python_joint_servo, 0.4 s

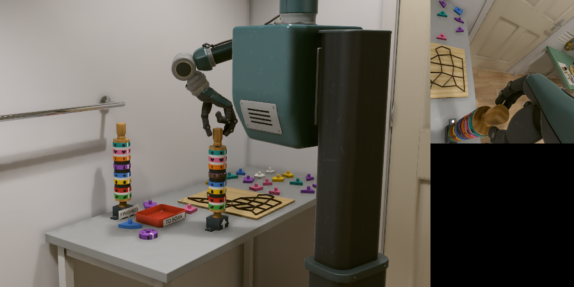R joints 105 26 -117 84 94 -107 160, 554 -179 299, -1 -1 -100, -32 -95 1, 34, tips 15 22 124, 24 71 125, 6 71 125, -10 40 66, -21 39 59. Torso joints 779. Base. Camera -722 771 557, 79 -58 -18, -59 -81 0
arm.servo_j([1.827, 0.460, -2.044, 1.459, 1.634, -1.869, 2.797])
arm.gripper.move(0.034)
arm.move_thumb(0.015, 0.022, 0.124)
arm.move_index(0.024, 0.071, 0.125)
arm.move_middle(0.006, 0.071, 0.125)
arm.move_ring(-0.010, 0.040, 0.066)
arm.move_little(-0.021, 0.039, 0.059)
torso.move(0.779)
base.move(0.000, 0.000, 0.000)

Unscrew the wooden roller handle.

arm.servo_j([1.835, 0.452, -2.062, 1.448, 1.657, -1.861, 2.811])
arm.gripper.move(0.033)
arm.move_thumb(0.016, 0.022, 0.124)
arm.move_ring(-0.010, 0.040, 0.065)
